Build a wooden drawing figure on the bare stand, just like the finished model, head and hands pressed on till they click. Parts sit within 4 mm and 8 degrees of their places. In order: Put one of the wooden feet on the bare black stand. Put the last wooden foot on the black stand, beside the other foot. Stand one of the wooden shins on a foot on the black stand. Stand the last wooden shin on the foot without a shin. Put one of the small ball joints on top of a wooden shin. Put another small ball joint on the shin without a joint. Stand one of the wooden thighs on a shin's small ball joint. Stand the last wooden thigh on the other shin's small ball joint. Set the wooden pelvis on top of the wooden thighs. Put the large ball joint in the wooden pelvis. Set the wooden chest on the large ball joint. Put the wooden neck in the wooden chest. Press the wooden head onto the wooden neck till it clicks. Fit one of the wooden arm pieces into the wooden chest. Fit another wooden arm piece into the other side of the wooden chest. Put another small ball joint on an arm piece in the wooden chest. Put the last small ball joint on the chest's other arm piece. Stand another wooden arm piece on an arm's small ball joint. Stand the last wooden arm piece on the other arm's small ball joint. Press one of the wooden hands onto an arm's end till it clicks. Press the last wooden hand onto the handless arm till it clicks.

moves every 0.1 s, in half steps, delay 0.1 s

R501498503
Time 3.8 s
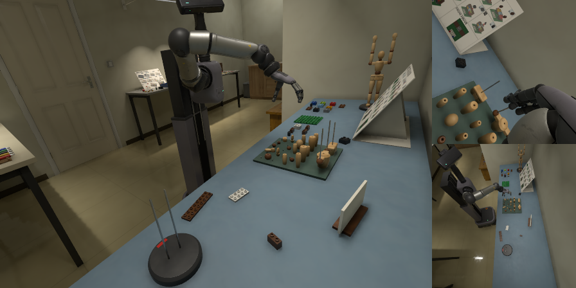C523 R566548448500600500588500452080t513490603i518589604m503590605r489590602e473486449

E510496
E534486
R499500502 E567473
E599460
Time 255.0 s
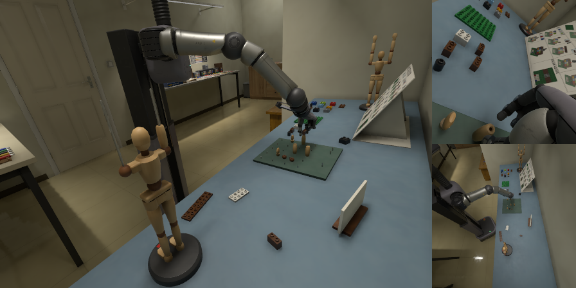C523 R589588455495599509589501545014t513520604i513558605m506537562r491534555e519495450

R499498502
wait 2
R499502502
R499508502
R497516501
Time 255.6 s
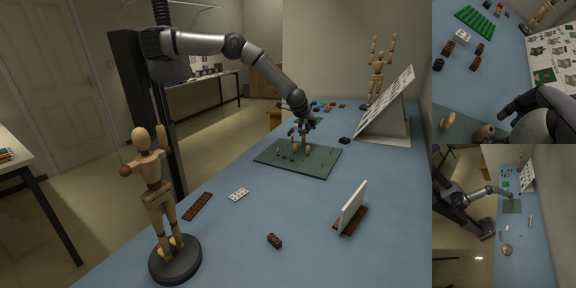C523 R589588455495599510589500545014t513520604i513558605m506537562r491534555e518495450

R497522501
R497526501
R497526501
R498520499
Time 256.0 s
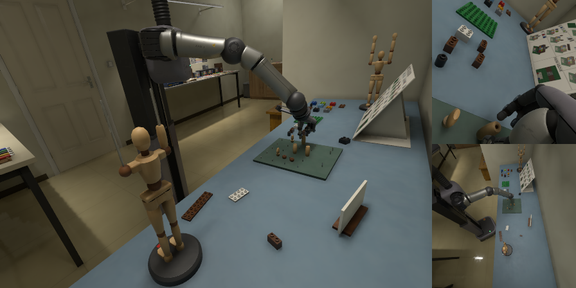C523 R589592455495599510589500545014t513520604i513558605m506537562r491534555e517501449

R500512500
hold
R499500502
hold
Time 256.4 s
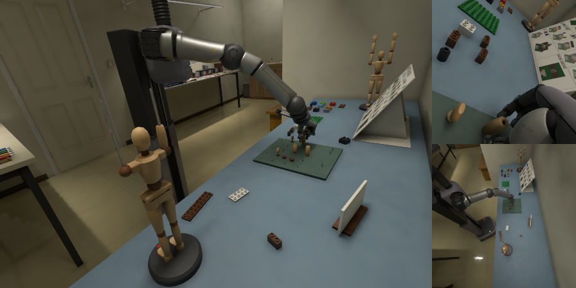C523 R589595455495599510589500545014t513520604i513558605m506537562r491534555e517503449

Rt500504500i500496500
Rt500505500
Rt500505500i500495500
Rt500504500i500495500
Rt500504500i501495500
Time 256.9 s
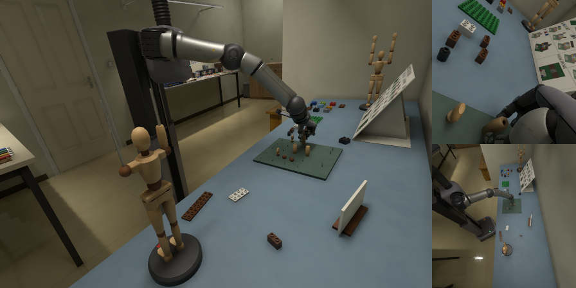C523 R589595455495599510589500545007t513525605i513554605m506537562r491534555e517503449

Rt500504500i501495500
Rt500502499i500498499
Rt500505498i500495498m500500498r500500499
Rm500500497r500500497
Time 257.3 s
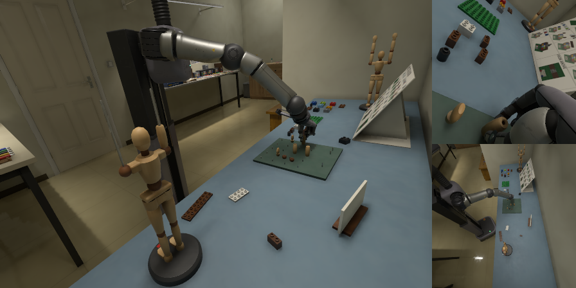C523 R589594455495599510589500545005t513526604i513551605m506537562r491534555e517503449

R499494502t500506499i501494499
R499490502m500500497
R499480502r500500498
R499472502
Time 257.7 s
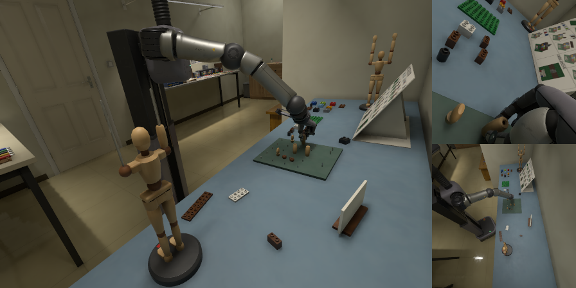C523 R589593455495599510589500545004t513527605i513551606m506537558r491534552e517501449

R497472501
R497478503e507476509
R498486504
hold
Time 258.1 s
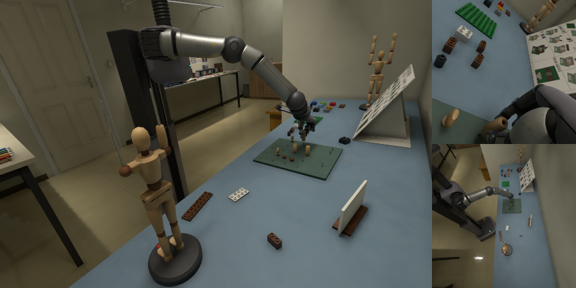C523 R589590455495599510589500545004t513527605i513551606m506537558r491534551e518497451

hold
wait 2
R497498501
R496496498
R494490498
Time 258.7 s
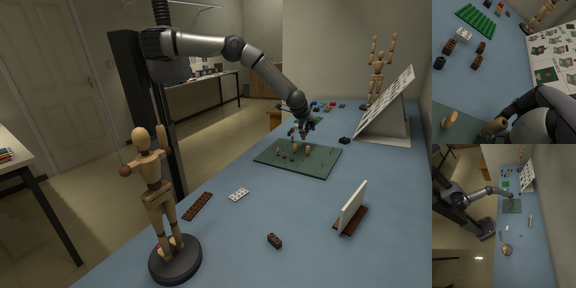C523 R589589455495599509589500545004t513527605i513551606m506537558r491534551e518496451

R489480491501502498500
R478468480500506500500
R464454463500510500500
R446444447500512500500e497402481
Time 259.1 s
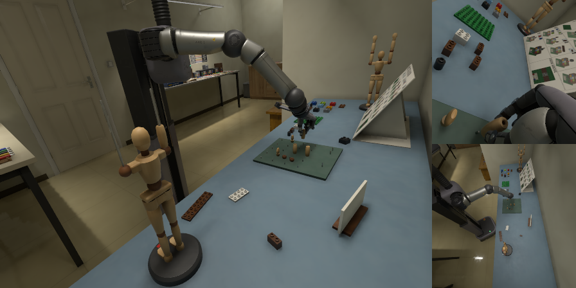C523 R587585452495599510590500543004t513527605i513551606m506537558r491534551e519487449

R433436437500514500500
R424434429500518500500t502506498m500500499r500501499
R421434425500518500500
R418434422500520500500
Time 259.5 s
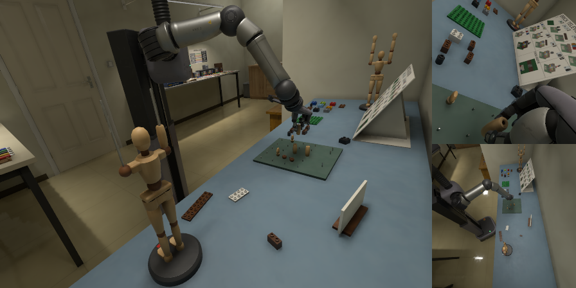C523 R575574440497599510594499534004t513527605i513551606m506537557r491535550e517469443

R419434420501520503500e468418469
R419432418501520503500e465426470
R420432416499518502500e462430473
R422432417500518500500
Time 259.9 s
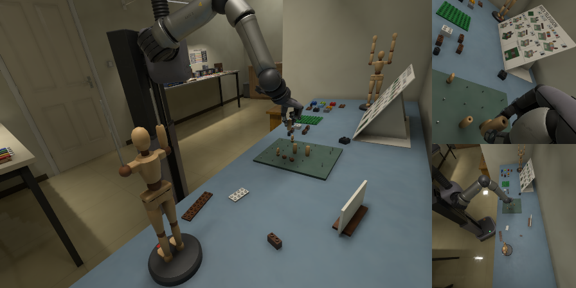C523 R559561423498599510598500520004t514527604i513551606m506537557r491535550e510454437

R422434417500520500500
R424434418502520501500t500505499
R424434418502520501500
R424434418499520502500
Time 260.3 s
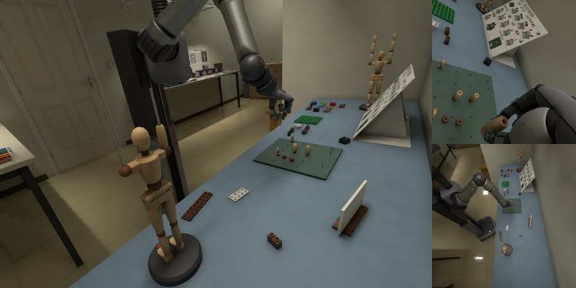C523 R547550409500599511600499509004t514527604i513551606m506537557r491535550e501444431

R424434418499520502500e452456484
R424434418499518502500e455460488
R423432420500518500500e458466487
R421434419500518500500e458470487
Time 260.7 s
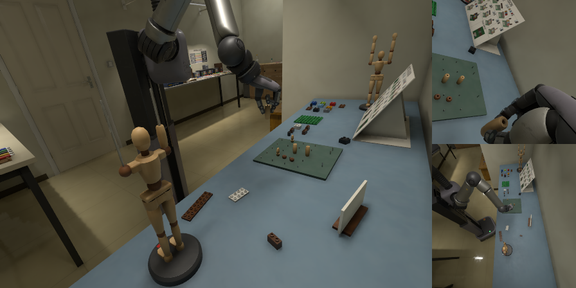C523 R533538394501599511600499497004t514527605i513551606m506537557r491535550e493436428

R421434419500516500500
R421434419501516503500
R421434419499514502500
R421434419499514502500e468488482
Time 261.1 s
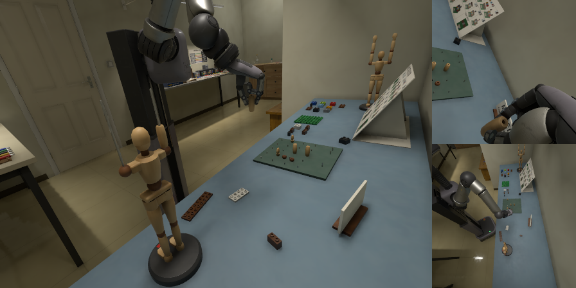C523 R519526378502599511599499486004t514527605i513551606m506537557r491535550e485431425

R421436419500514500500e470492479
R421434419500516500500e471496475
R421436419500516500500e469498472
R421434419500516500500t499506499i501494498e468500469
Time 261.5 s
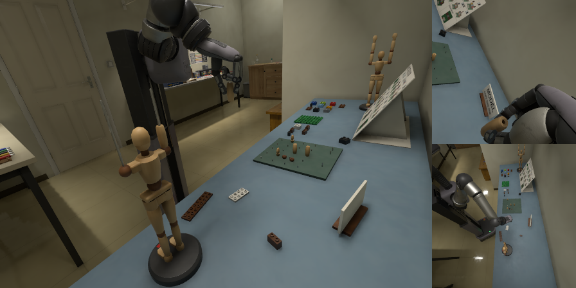C523 R504514363503599511597499477004t514527605i513551606m506537557r491535550e479430421

R420436421499516502500e465504464
R419438420499516502500e464508461
R417442419500516500500e460514455
R415450419500516500500e456520449
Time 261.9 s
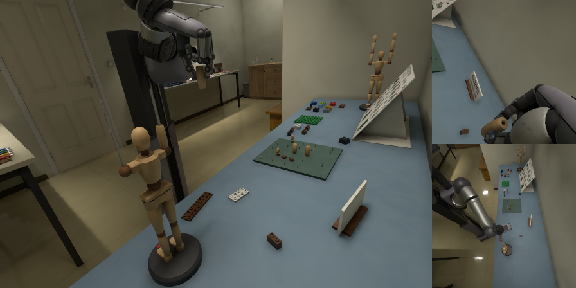C523 R490503348504599511595499468004t513526605i513550606m506537557r491535550e473431414

R410462419500516500500e452526445
R406472419500518500500e447534441
R409484423500518500500
R413492429499518502500
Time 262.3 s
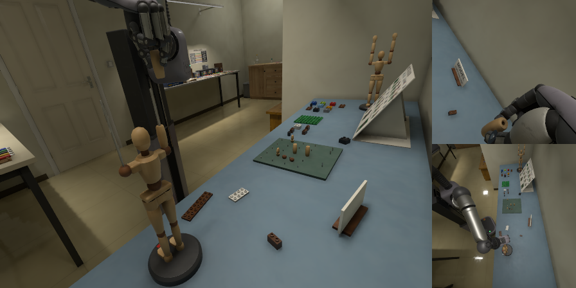C523 R473496333506599511591499458004t513526605i513551606m506537557r491535550e463437404

R425500440497516501500e462546451
R442504456497512501500e476544459
R464508472498508499500
R482508486
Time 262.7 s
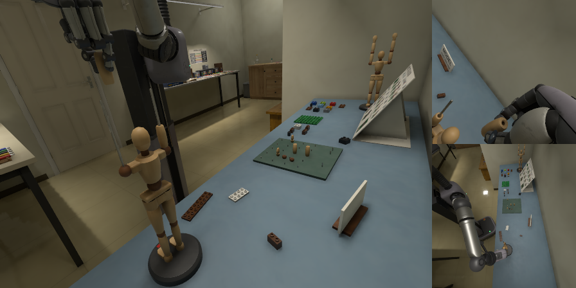C523 R460496322506599510587499450004t513526605i513550606m506537557r491535550e457444397

R492506494
hold
hold
Rt502506498
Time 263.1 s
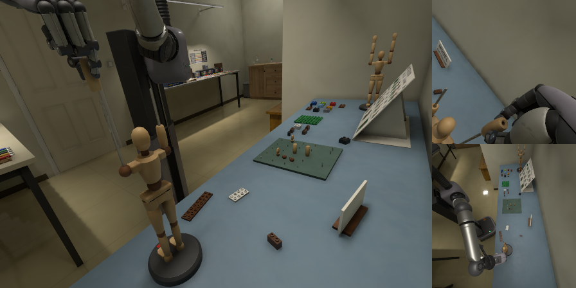C523 R458497321507599509586499449004t513526605i513550606m506537557r491535550e456445396

hold
hold
R503502503501500503500
R503506503500500504500
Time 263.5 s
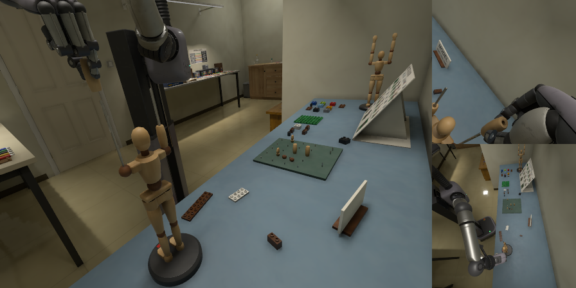C523 R458497321507599509586499449004t514526605i513551606m506537557r491535550e457445396

R503512503500500504500
R503514503
R501514503501500503500
R501514503
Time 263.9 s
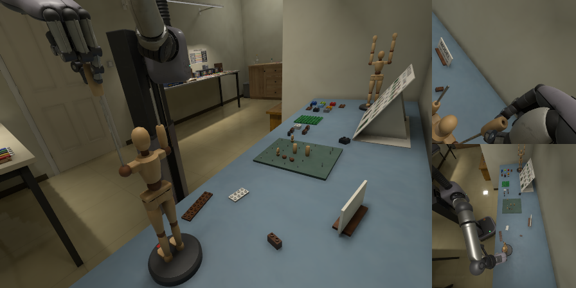C523 R459500321505599510586501449004t514526605i513551606m506537557r491535550e457446395

R501510503
R501506503
R501502503
hold
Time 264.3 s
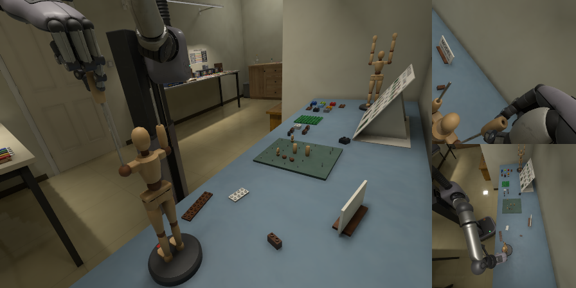C523 R459502321504599510586502449004t514526605i513551606m506537557r491535550e458446395

hold
R501504503
R501510503
R499524502503500497500
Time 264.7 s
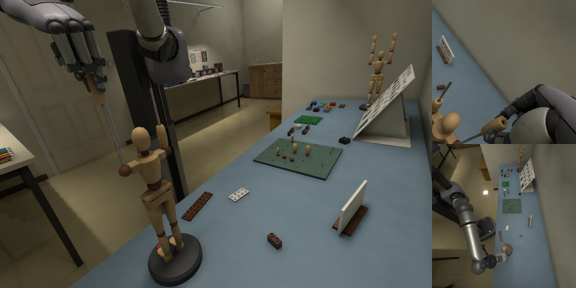C523 R459502321504599510586502449004t514526605i513551606m506537557r491535550e458447395

R500540500509500495500
R498554499515500491500t499506499
R498566499517502490500
R498572499515502491500
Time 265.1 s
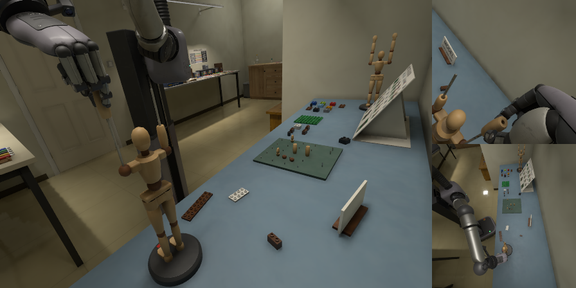C523 R459510321508598517586502449005t513526605i513550605m506537557r491535550e454453391

R499576502510500491500
R501570503506500496500e489546480
R501560503e495538485
R501540503
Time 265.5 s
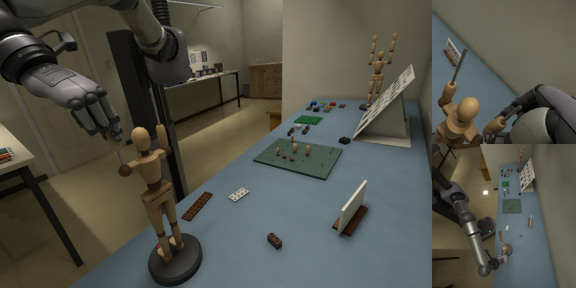C523 R458524320512597523586502449005t513526605i513550605m506537557r491535550e452461387

R501522503
hold
Rt502506498
hold
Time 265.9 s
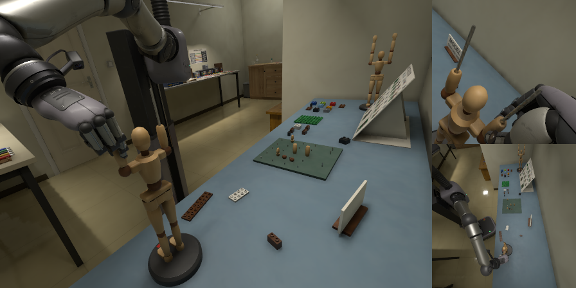C523 R459528320512597523586502449004t513526605i513550605m506537557r491535550e451462387

hold
Rt500503499i500497499
Rt499500500i500500501
Rt499499500i500502500
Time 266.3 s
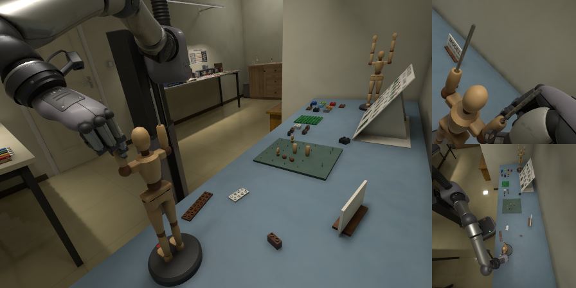C523 R459528320512597523586502449005t514526605i513551605m506537557r491535550e451462387

Rt499497500i500503499
Rt500496500i500504499
Rt500494500i500506500m500500501r500500501
Rt500496500m500499503r500499503
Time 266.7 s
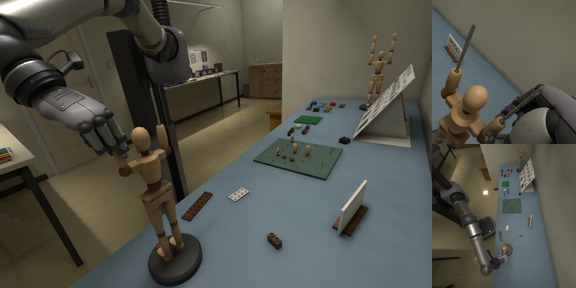C523 R459528320512597523586502449011t513522605i513555605m506537557r491535550e451462387

Rt500498500r500499504
Ri499501500m499500504r500499504
hold
R499496502
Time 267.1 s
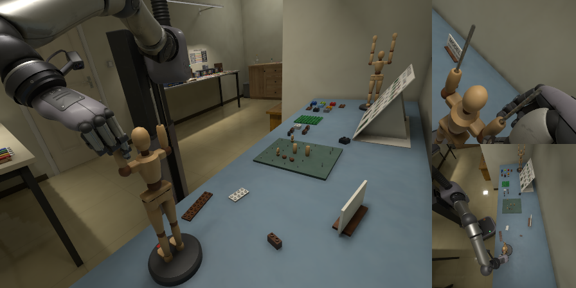C523 R459528320512597523586502449014t513520605i513558606m505536561r491534554e451462387

R498492499t500501500r500500501
R497482497m500500501
R496468494500502500500
R493448491500504500500
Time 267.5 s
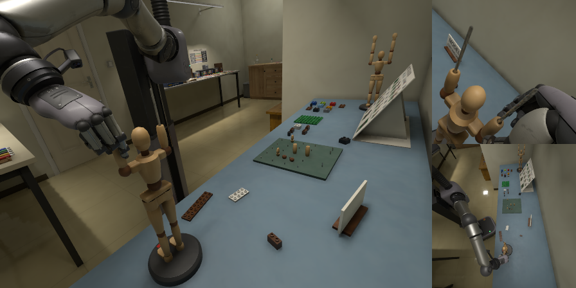C523 R458525319512597523586502449014t513521605i512558606m505536562r491534555e451462387

R492426488500506500500
R493406491500508500500t500499500
R497394497498510499500
R505398509497508501500
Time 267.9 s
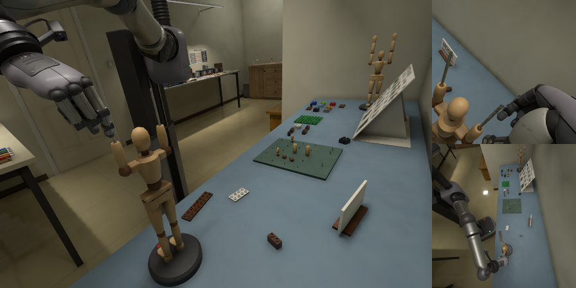C523 R457513317513597523584502445014t513520605i512558606m505536562r491534555e450457389

R518414525
R533442544497500501500e546440535
R549472564497494503500
R563500581497486503500
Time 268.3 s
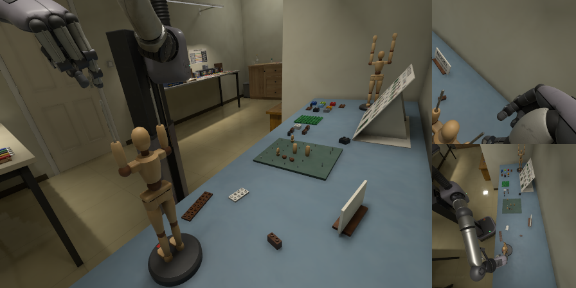C523 R460499322513597520582501443015t513520605i512558606m505536562r491534555e457446395

R573518594497482503500
R577530600497478503500e566454560
R578534602497478503500e563462561
R580534603497478501500e559468562
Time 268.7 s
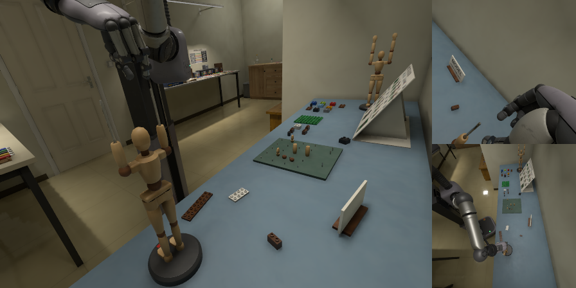C523 R473502338509598519588501453015t513520605i512558606m505536562r491534555e470436407

R580534603497478501500e552472563
R578534602497478501500e547476563
R578534602497478501500e543480564
R578538598496480500500e539486558
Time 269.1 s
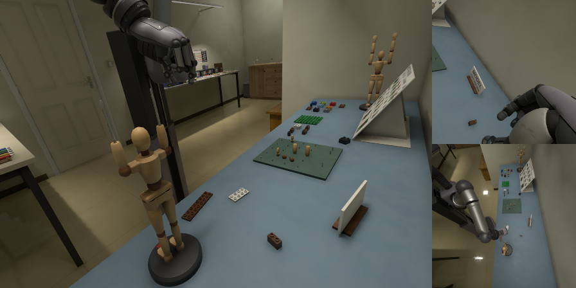C523 R489510359505598517594501467015t513520605i512558606m505536562r491534555e479431419

R577546591496480500500e535492550
R577556585496482500500e534500538
R577566576497482501500e536510524
R576576567497484501500e537518511
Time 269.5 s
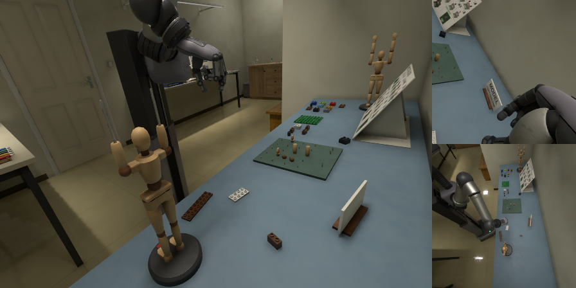C523 R503520374503599515598501478015t513520605i512558606m505536562r491534555e485431427

R575584560496484500500e537528500
R574588557496486500500e537534494
R574590557496486498500e541540491
R574590555496486498500
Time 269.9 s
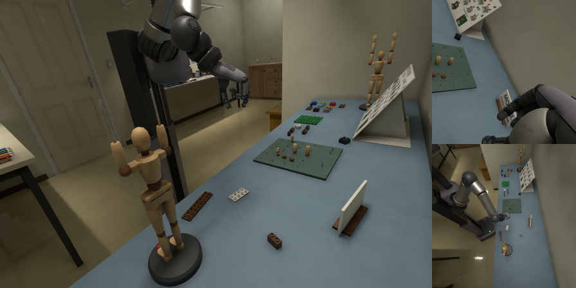C523 R515534383501599513599501486015t513520605i512558606m505536562r491534555e493437426

R574590555496486498500
R574590555496486500500
R574590555494486500500e551566502
R574590555494484498500e553572507
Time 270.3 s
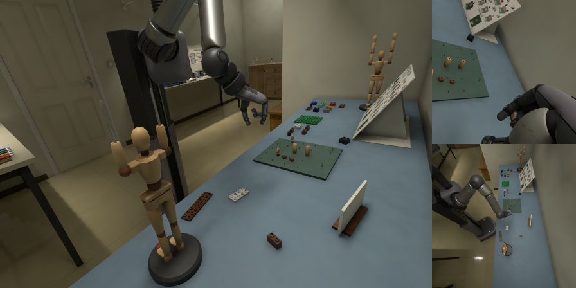C523 R531553394499599510600501497015t513520605i512558606m505536562r491534555e501447425

R574590555496484498500
R574590555496486498500
R574588557496486498500
R575586560496488498500
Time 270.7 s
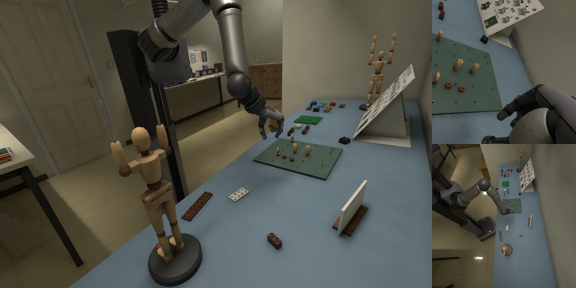C523 R543568403499600508600501505015t513520605i512558606m505536562r491534555e510461428

R575582564496488498500
R573576563496490498500
R568570561496490498500
R557562555496492498500
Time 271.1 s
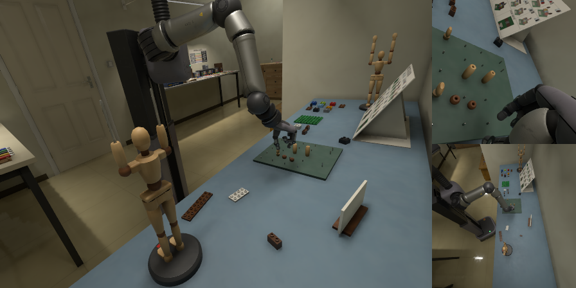C523 R557583414499600507599501513015t513520605i512558606m505536562r491534555e515475433

R542552544
R527538529499498497500
R513524514
R506514507
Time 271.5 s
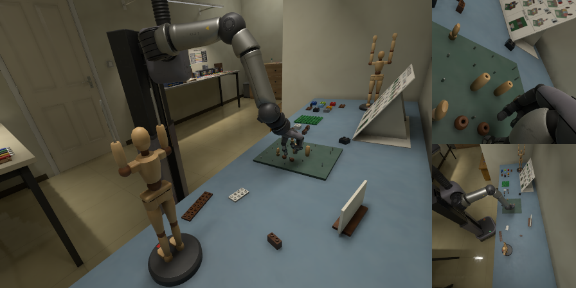C523 R564593421499600505599500516015t513520605i512558606m505536562r491534555e517484435

hold
hold
hold
hold
hold
